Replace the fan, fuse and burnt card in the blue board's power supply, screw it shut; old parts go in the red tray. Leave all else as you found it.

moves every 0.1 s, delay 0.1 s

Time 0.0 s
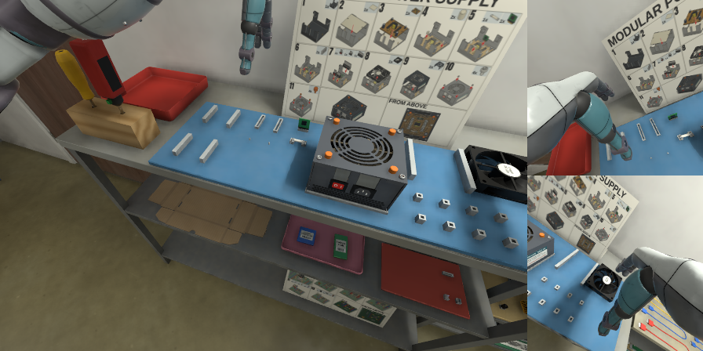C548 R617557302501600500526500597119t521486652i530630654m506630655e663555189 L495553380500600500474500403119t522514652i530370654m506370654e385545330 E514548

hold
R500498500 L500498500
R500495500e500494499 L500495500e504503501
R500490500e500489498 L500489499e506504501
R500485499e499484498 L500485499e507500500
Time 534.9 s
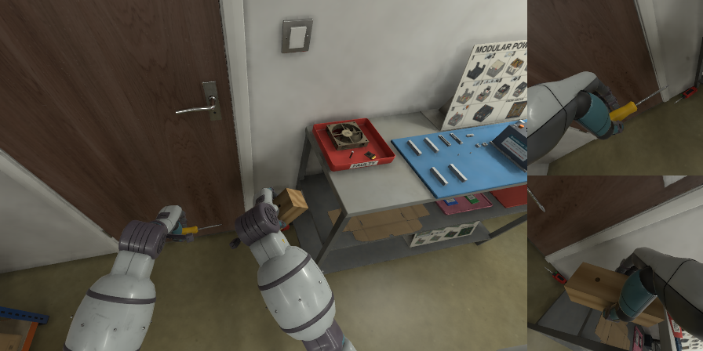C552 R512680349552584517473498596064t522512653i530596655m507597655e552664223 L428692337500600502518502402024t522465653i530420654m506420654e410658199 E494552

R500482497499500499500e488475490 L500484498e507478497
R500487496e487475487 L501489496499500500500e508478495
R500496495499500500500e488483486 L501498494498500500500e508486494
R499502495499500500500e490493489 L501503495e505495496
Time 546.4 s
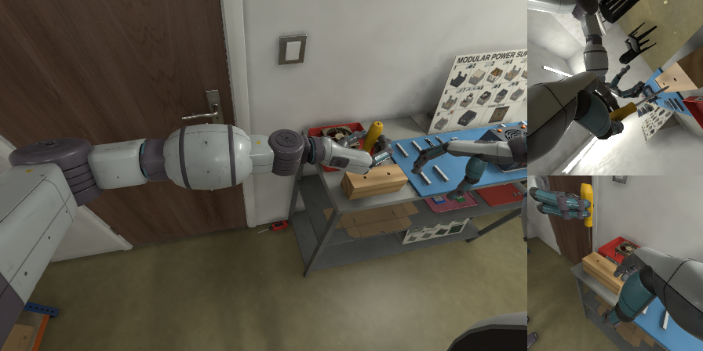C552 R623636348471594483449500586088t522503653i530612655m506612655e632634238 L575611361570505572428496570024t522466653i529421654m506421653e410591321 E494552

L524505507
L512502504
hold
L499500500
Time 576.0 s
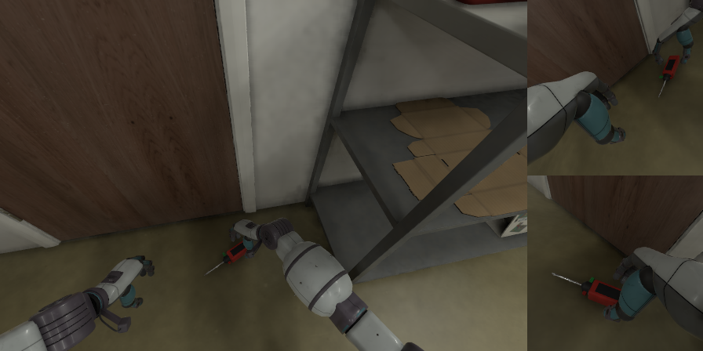C552 R477729337479597484440501580068t521514653i530602654m506603655e571651237 L409691291500600499498499400058t521481653i530403655m505403655e339584189 E494552

R499511499e507496509
Re502499503
hold
Rt500501500i500498500m500498500
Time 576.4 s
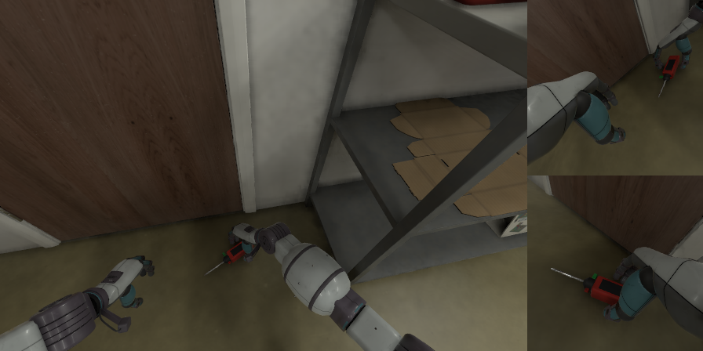C552 R477733336480597485440500580068t521514653i530602654m506603655e573650239 L409691291500600499498499400058t521481653i530403655m505403655e339584189 E494552

Rt500505500i500495500m500495500
Ri500495500m500495500
Rt500504500i500495500m500495500
Rt500504500i500495500m500495500
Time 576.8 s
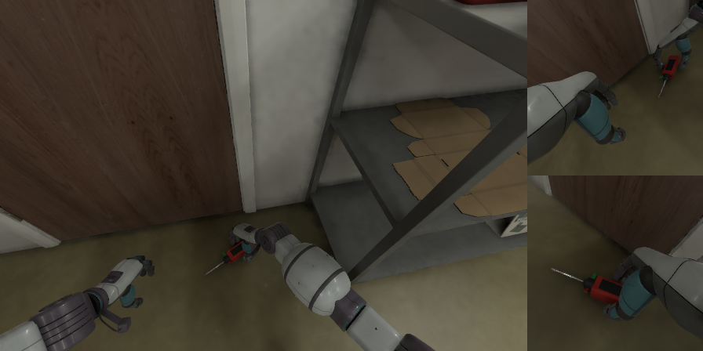C552 R477733336480597485440500580059t522518653i530598654m506598655e573650239 L409691291500600499498499400058t521481653i530403655m505403655e339584189 E494552

Rt500504500i500495500m500495500
Rt500504500i500495500m500495500
Rt500504500i500495500m500495500
Rt500504500i500496500m500495500
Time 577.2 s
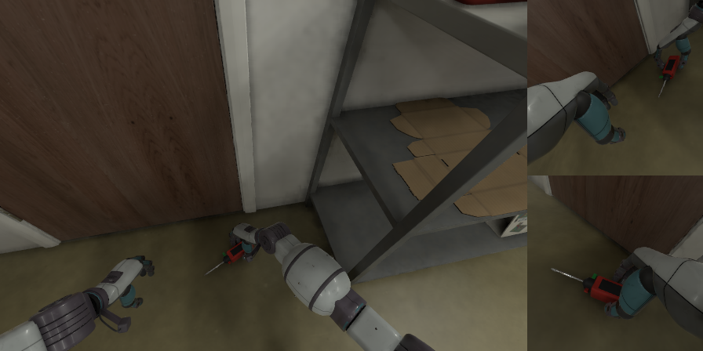C552 R477733336480597485440500580049t522522653i530591654m506592655e573650239 L409691291500600499498499400058t521481653i530403655m505403655e339584189 E494552

Rt500504500i500496500m500495500
Rt500504500i500496500m500495500
Rt500505500i500496500m500495500
Rt499500500i500496500m500499500
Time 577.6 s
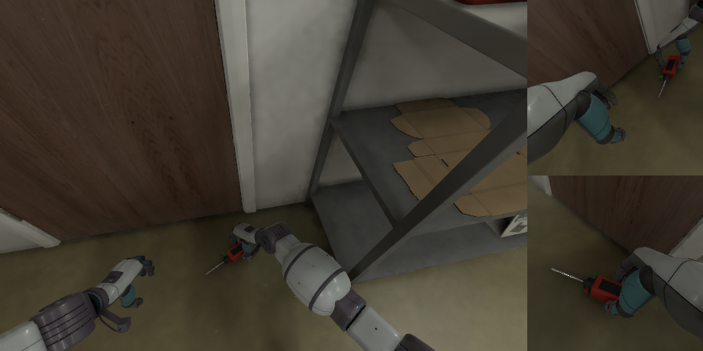C552 R477733337480597485440500580040t522526654i530585655m506586655e573650239 L409691291500600499498499400058t521481653i530403655m505403655e339584189 E494552

Rt500506499m500498499
Rt501517496i500491497m500494497
Rt502528493i500484496m500490497
Rt502530492i500483495m500490497
Ri500482495m501489497
Rt503530492
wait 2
R498494498
R497488495
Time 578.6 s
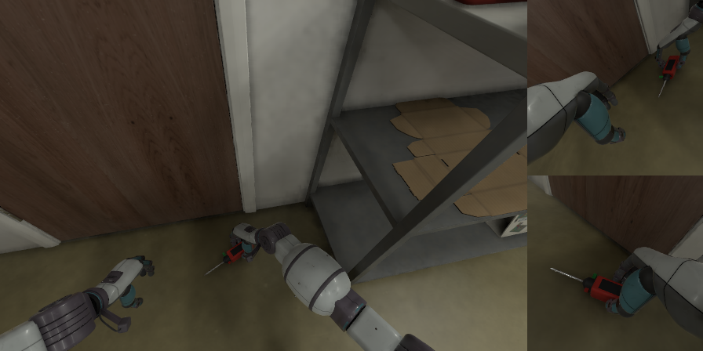C552 R477733336480597485440500580036t522528653i530584654m506585655e573650239 L409691291500600499498499400058t521481653i530403655m505403655e339584189 E494552

R497483494
R499480492
R503472485
R508464478
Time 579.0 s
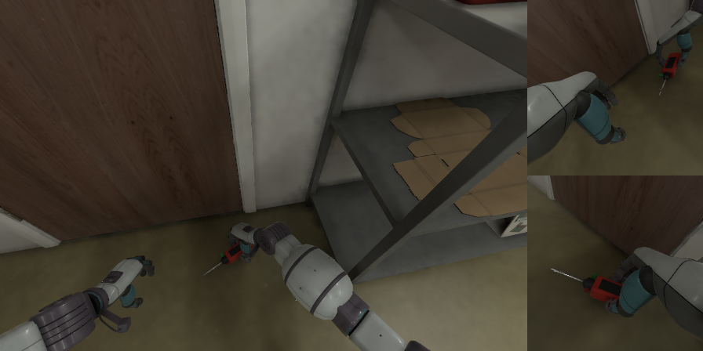C552 R476725332480597485440500580036t522528653i530584654m506585655e576651234 L409691291500600499498499400058t521481653i530403655m505403655e339584189 E494552

R510457473
R511454471
R511452470
R512452470
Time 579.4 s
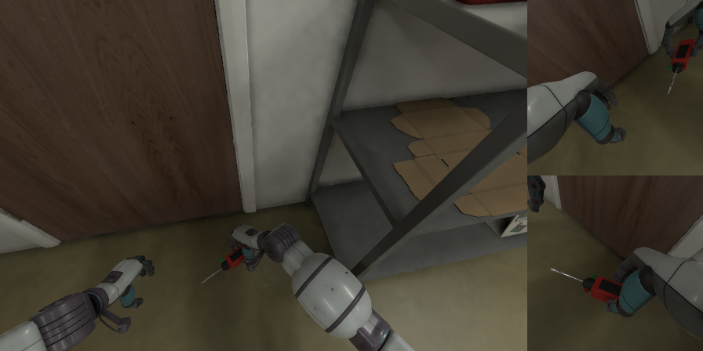C552 R480707321480597485440499580036t522528653i530584654m506585655e585650224 L409691291500600499498499400058t521481653i530403655m505403655e339584189 E494552

R511452469
R511453470
R510456472
R509461475
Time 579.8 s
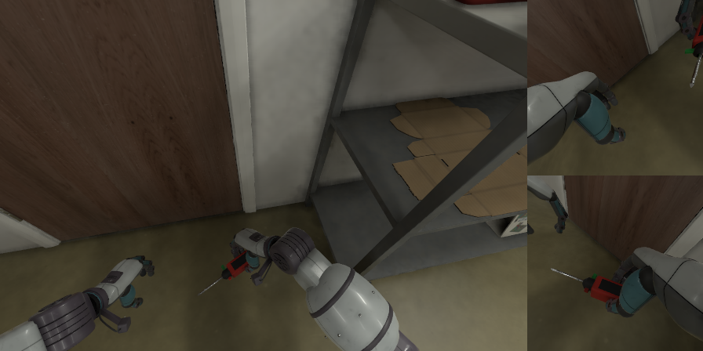C552 R485688308480597485440499580036t522528653i530584654m506585655e592649216 L409691291500600499498499400058t521481653i530403655m505403655e339584189 E494552

R507469480
R504478486
R502489493
hold
